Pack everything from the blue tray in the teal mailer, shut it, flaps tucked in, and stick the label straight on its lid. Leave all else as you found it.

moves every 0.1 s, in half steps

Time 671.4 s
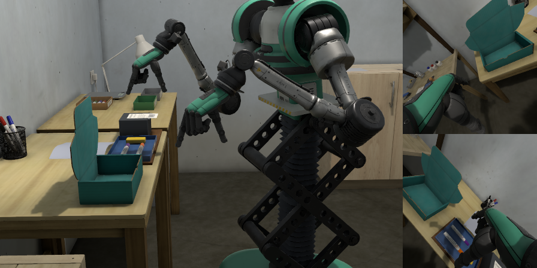C516 R453570637500600500404500472072t515488623i515606624m506544575r490541566l479539560e517587676 L497584538500600500596500528072t515512623i515394624m506456574r490460566l479461560e596575541

R481522515500496500500e490506538
R475530523500494500500e486508556
R469538531500494500500e486508570
R465540541498494499500e485502583
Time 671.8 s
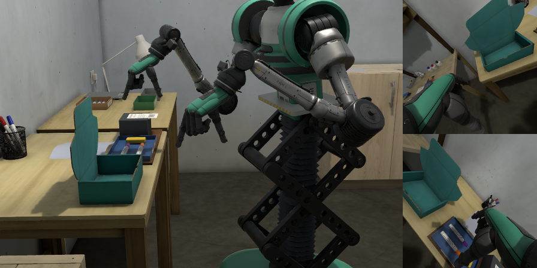C516 R449575640500600500405500469072t515488623i515606624m506544575r490541566l479539560e515588687 L497584538500600500596500528072t515512623i515394624m506456574r490460566l479461560e596575541

R464542549495494497500e485498595
R466542557495494495500e486492608
R466538565492496494500e487484613
R469530570490498492500e492472616
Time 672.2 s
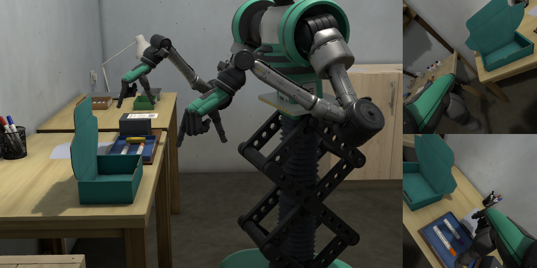C516 R441585652503600497406502465072t515488623i515606624m506544575r490541566l479539560e512587708 L497584538500600500596500528072t515512623i515394624m506456574r490460566l479461560e596575541

R473522576487500491500e496464615
R477510577487500491500e499454612
R479500576485502492500e502446605
R482488571485506492500e503440596
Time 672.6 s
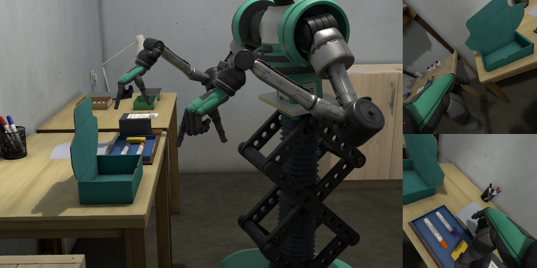C516 R436588668509599488407505465072t515488623i515606624m506544575r490541566l479539560e512578730 L497584538500600500596500528072t515512623i515394624m506456574r490460566l479461560e596575541

R486480564485508490500e505440586
R490474556485508492500e505440571
R492472548486508494500e508446558
R492472538488506495500e508452545
